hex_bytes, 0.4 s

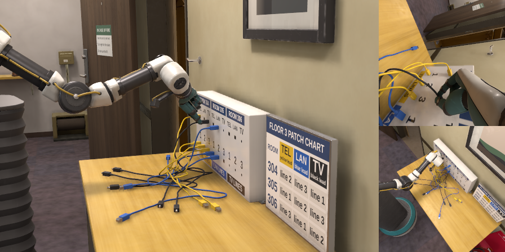R 26 325 1762, 59 79 16, -26 0 96, 0, tips 18 39 123, 18 54 125, 6 44 65, -9 41 58, -21 40 53. Base. Camera 496, 0 19 98, 100 2 0

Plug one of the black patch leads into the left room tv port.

8568157C47E683C7F4FFF7DA71189E7CC8E889F8018008147F78068247FA8028158057FF801
